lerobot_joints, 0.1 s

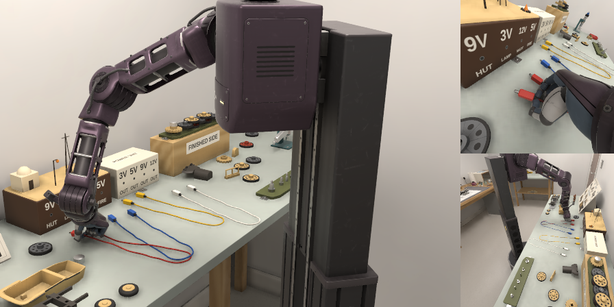R joints 63 31 -133 71 -116 70 24, 401 -336 6, 29 -23 -93, -65 -76 -2, 0, tips 15 30 89, 16 44 90, 5 37 57, -8 33 52, -17 33 47. Torso joints 846. Base. Camera 323 968 664, -21 -92 -32, -98 22 2
{"j1.pos": 63.5, "j2.pos": 31.1, "j3.pos": -132.7, "j4.pos": 70.6, "j5.pos": -115.7, "j6.pos": 70.5, "j7.pos": 23.6, "grip.pos": 0, "thumb_x.pos": 14.6, "thumb_y.pos": 30.3, "thumb_z.pos": 89.4, "index_x.pos": 16.4, "index_y.pos": 44.2, "index_z.pos": 90.2, "middle_x.pos": 5.3, "middle_y.pos": 36.5, "middle_z.pos": 57.2, "ring_x.pos": -8.2, "ring_y.pos": 33.5, "ring_z.pos": 51.9, "little_x.pos": -17.5, "little_y.pos": 33.0, "little_z.pos": 46.7, "t1.pos": 846.3, "forward.pos": 0.0, "left.pos": 0.0, "turn_left.pos": 0.0}

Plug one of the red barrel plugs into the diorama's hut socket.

{"j1.pos": 67.8, "j2.pos": 37.5, "j3.pos": -131.4, "j4.pos": 77.4, "j5.pos": -115.1, "j6.pos": 67.2, "j7.pos": 20.6, "grip.pos": 0, "thumb_x.pos": 14.6, "thumb_y.pos": 33.3, "thumb_z.pos": 88.4, "index_x.pos": 16.4, "index_y.pos": 41.2, "index_z.pos": 89.2, "middle_x.pos": 5.2, "middle_y.pos": 36.6, "middle_z.pos": 55.0, "ring_x.pos": -8.2, "ring_y.pos": 33.5, "ring_z.pos": 49.9, "little_x.pos": -17.4, "little_y.pos": 32.9, "little_z.pos": 45.8, "t1.pos": 846.4, "forward.pos": 0.0, "left.pos": 0.1, "turn_left.pos": 0.0}
